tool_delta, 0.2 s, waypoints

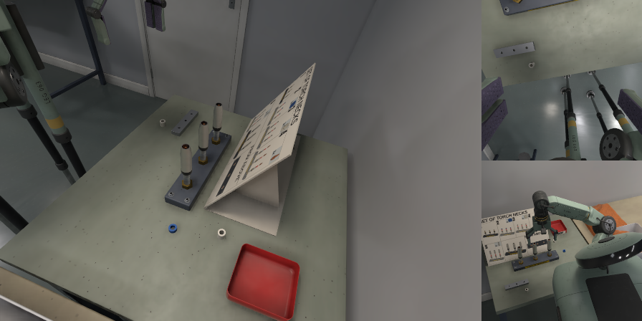R -197 198 523, 0 100 0, -50 0 -87, 120. Base. Camera 526, 10 71 70, 99 -14 0

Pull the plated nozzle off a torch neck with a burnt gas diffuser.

R499500499500500500500 B539527500
